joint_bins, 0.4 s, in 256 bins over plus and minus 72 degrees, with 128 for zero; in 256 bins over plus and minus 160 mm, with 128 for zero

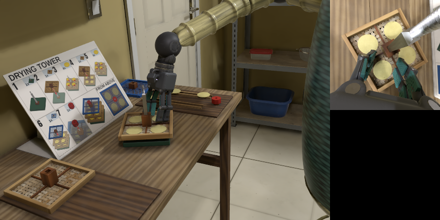R joints 98 41 70 111 -86 -55 -15, 694 -41 68, 6 33 -94, 99 -13 2, 56. Torso joints 650. Camera 1 714 560, 59 -69 -43, -78 -63 -7

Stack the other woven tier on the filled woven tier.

129 129 130 129 130 126 128 128 127
